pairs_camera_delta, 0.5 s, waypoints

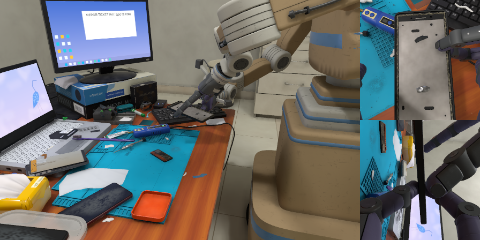R 36 -45 940, -64 30 -71, 0 -92 -39, 0, tips 0 -7 145, 0 7 145. L 39 -42 889, -49 55 67, 64 -30 71, 126, tips 0 74 146, 0 -72 147. Camera 421, 0 -92 -39

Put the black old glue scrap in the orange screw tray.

R: position x=+0 y=+0 z=+0 rotation rx=-0.1 ry=-0.1 rz=+0.1 grip=+1 thumb thumb_x=+0 thumb_y=+26 thumb_z=-17 index index_x=+0 index_y=-36 index_z=-26 | L: position x=-3 y=-17 z=-10 rotation rx=-0.1 ry=+0.1 rz=+0.0 grip=-20 thumb thumb_x=+0 thumb_y=-11 thumb_z=+0 index index_x=+0 index_y=+11 index_z=+0
